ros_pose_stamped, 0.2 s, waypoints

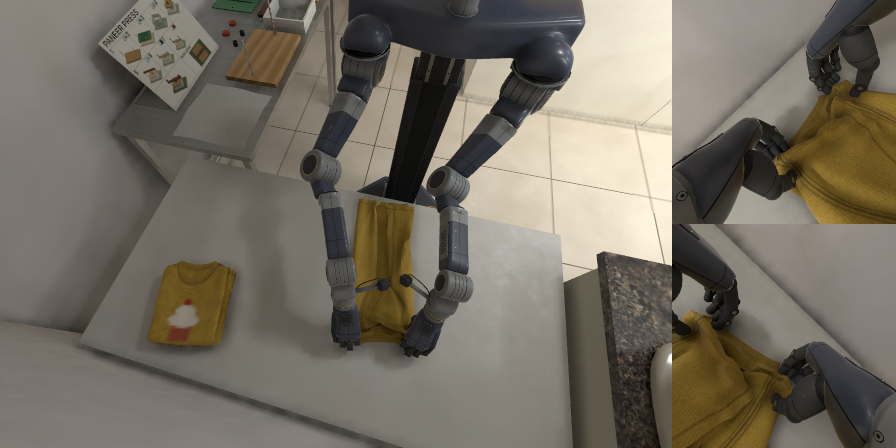R 700 -85 16, -6 8 -99, 96 26 -4, 30, tips 16 27 123, 21 71 125, 4 74 125, -13 71 122, -27 73 109. L 676 69 16, -4 -5 -100, -97 23 3, 30, tips 16 -27 123, 21 -70 125, 4 -74 124, -12 -71 122, -28 -73 109. Base. Camera 824 -82 943, -42 -13 -90, -25 97 -3
right_pose: {position: {x: 0.7001, y: -0.0845, z: 0.0160}, orientation: {x: -0.608, y: -0.793, z: -0.012, w: 0.049}}
right_gripper: {position: 0.0303}
right_thumb: {thumb_x: 0.0158, thumb_y: 0.0273, thumb_z: 0.1231}
right_index: {index_x: 0.0211, index_y: 0.0713, index_z: 0.1245}
right_middle: {middle_x: 0.0040, middle_y: 0.0738, middle_z: 0.1246}
right_ring: {ring_x: -0.0126, ring_y: 0.0711, ring_z: 0.1220}
right_little: {little_x: -0.0274, little_y: 0.0733, little_z: 0.1094}
left_pose: {position: {x: 0.6765, y: 0.0686, z: 0.0161}, orientation: {x: 0.621, y: -0.783, z: 0.009, w: 0.032}}
left_gripper: {position: 0.0303}
left_thumb: {thumb_x: 0.0159, thumb_y: -0.0266, thumb_z: 0.1229}
left_index: {index_x: 0.0212, index_y: -0.0701, index_z: 0.1247}
left_middle: {middle_x: 0.0037, middle_y: -0.0737, middle_z: 0.1243}
left_ring: {ring_x: -0.0123, ring_y: -0.0710, ring_z: 0.1216}
left_little: {little_x: -0.0276, little_y: -0.0732, little_z: 0.1094}
base: {forward: 0.0000, left: 0.0000, turn_left: 0.000}

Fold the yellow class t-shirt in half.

right_pose: {position: {x: 0.6992, y: -0.0851, z: 0.0141}, orientation: {x: -0.608, y: -0.793, z: -0.015, w: 0.048}}
right_gripper: {position: 0.0195}
right_thumb: {thumb_x: 0.0158, thumb_y: 0.0342, thumb_z: 0.1217}
right_index: {index_x: 0.0211, index_y: 0.0677, index_z: 0.1240}
right_middle: {middle_x: 0.0039, middle_y: 0.0693, middle_z: 0.1241}
right_ring: {ring_x: -0.0126, ring_y: 0.0681, ring_z: 0.1220}
right_little: {little_x: -0.0274, little_y: 0.0697, little_z: 0.1094}
left_pose: {position: {x: 0.6759, y: 0.0677, z: 0.0134}, orientation: {x: 0.620, y: -0.784, z: 0.014, w: 0.031}}
left_gripper: {position: 0.0206}
left_thumb: {thumb_x: 0.0162, thumb_y: -0.0336, thumb_z: 0.1219}
left_index: {index_x: 0.0212, index_y: -0.0662, index_z: 0.1247}
left_middle: {middle_x: 0.0037, middle_y: -0.0707, middle_z: 0.1244}
left_ring: {ring_x: -0.0123, ring_y: -0.0679, ring_z: 0.1216}
left_little: {little_x: -0.0276, little_y: -0.0696, little_z: 0.1094}
base: {forward: 0.0000, left: -0.0002, turn_left: 0.000}
